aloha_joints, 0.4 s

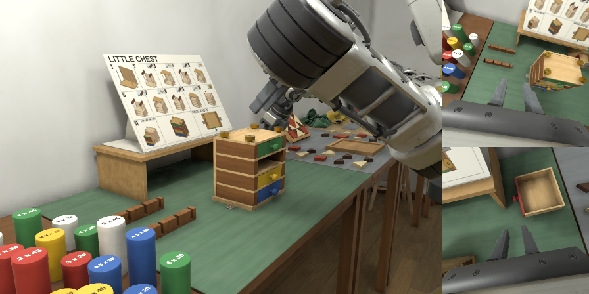R joints 107 41 -114 80 -95 55 41, 629 -257 104, 51 1 -86, 3 -100 0, 26. L joints 141 57 -97 136 94 -87 -101, 369 186 292, 67 1 -74, 1 -100 0, 32. Torso joints 335. Base. Camera -13 825 383, 59 -77 -23, -80 -60 0
[2.469, 0.999, -1.697, 2.374, 1.641, -1.523, -1.771, 0.29, 1.863, 0.723, -1.991, 1.395, -1.661, 0.960, 0.713, 0.24, 0.335, 0.000, 0.000, 0.000]

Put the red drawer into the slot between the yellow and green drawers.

[2.470, 0.999, -1.697, 2.375, 1.642, -1.523, -1.770, 0.29, 1.689, 0.517, -1.896, 0.856, -1.488, 0.934, 0.335, 0.24, 0.335, 0.000, 0.000, 0.000]
